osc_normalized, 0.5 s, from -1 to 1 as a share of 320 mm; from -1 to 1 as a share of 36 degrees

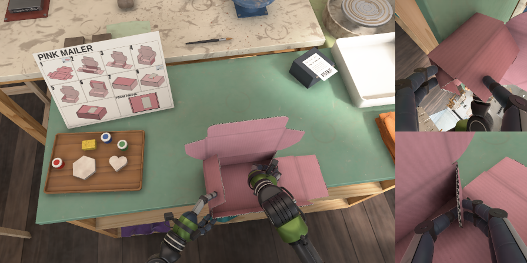R 601 -86 885, 55 -41 -73, -60 -80 0, 0, tips 0 -5 144, 12 8 146, -12 8 145. L 482 127 945, 50 -69 -52, 59 -16 79, 77, tips 0 47 146, 12 -48 147, -12 -47 147. Base. Camera 318 165 1828, 44 -3 -90, -12 -99 -3

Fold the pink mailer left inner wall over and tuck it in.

[-0.001, 0.001, 0.001, 0.000, 0.000, 0.000, 1.00, 0.000, 0.000, 0.000, 0.000, 0.000, 0.000, 0.000, 0.000, 0.000, 0.037, -0.023, -0.010, 0.321, -0.002, 0.094, 0.11, 0.000, 0.015, 0.003, 0.000, -0.006, 0.001, 0.000, -0.006, 0.001, 0.000, 0.000, 0.001]
